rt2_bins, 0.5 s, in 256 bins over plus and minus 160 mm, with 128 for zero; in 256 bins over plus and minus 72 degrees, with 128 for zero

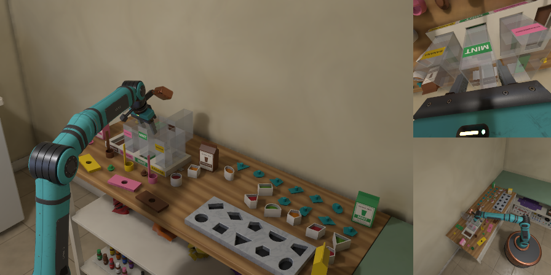R 657 505 164, 32 13 -94, -36 93 0, 58. Base. Camera 2 -1083 1103, 45 74 -50, 86 -51 2

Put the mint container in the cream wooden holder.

0 128 128 113 128 128 128 132 128 128 128
